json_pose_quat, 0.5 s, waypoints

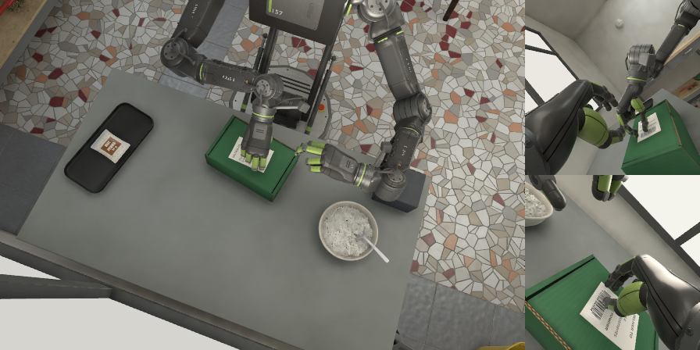R 530 59 102, 24 3 -97, 96 13 25, 15, tips 14 31 125, 24 62 126, 6 62 126, -10 40 66, -21 39 60. L 511 177 203, 4 -76 -65, 8 65 -76, 40, tips 15 -20 124, 23 -74 126, 6 -75 125, -10 -40 66, -21 -39 59. Base. Camera 893 154 1134, -30 -7 -95, -34 94 4
{"right": {"position": [0.530, 0.059, 0.102], "rotation": [0.083, 0.651, 0.749, 0.091], "gripper": 0.015, "thumb": [0.014, 0.031, 0.125], "index": [0.024, 0.062, 0.126], "middle": [0.006, 0.062, 0.126], "ring": [-0.010, 0.040, 0.066], "little": [-0.021, 0.039, 0.060]}, "left": {"position": [0.511, 0.177, 0.203], "rotation": [0.036, 0.027, 0.907, -0.419], "gripper": 0.040, "thumb": [0.015, -0.020, 0.124], "index": [0.023, -0.074, 0.126], "middle": [0.006, -0.075, 0.125], "ring": [-0.010, -0.040, 0.066], "little": [-0.021, -0.039, 0.059]}, "base": [0.000, 0.000, 0.000]}

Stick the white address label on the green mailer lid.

{"right": {"position": [0.530, 0.058, 0.109], "rotation": [0.083, 0.652, 0.748, 0.093], "gripper": 0.016, "thumb": [0.015, 0.028, 0.124], "index": [0.024, 0.065, 0.126], "middle": [0.006, 0.065, 0.126]}, "left": {"position": [0.512, 0.177, 0.202]}}
